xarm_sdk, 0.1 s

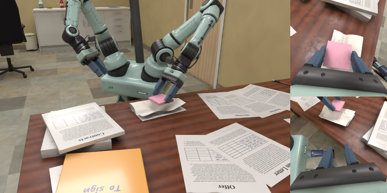R 262 16 137, -3 69 -72, 100 5 0, 35. L 264 310 72, 58 -33 -75, -49 -87 0, 75. Camera 1157 664 472, -83 -40 -39, -43 90 0
right.set_servo_cartesian([262.3, 15.5, 137.3, -179.8, -44.0, 92.4])
right.set_gripper_position(320)
left.set_servo_cartesian([263.7, 310.2, 71.9, 179.9, -41.8, -29.3])
left.set_gripper_position(677)

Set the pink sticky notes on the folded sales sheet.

left.set_servo_cartesian([263.4, 309.2, 57.9, 180.0, -41.8, -29.3])
left.set_gripper_position(604)
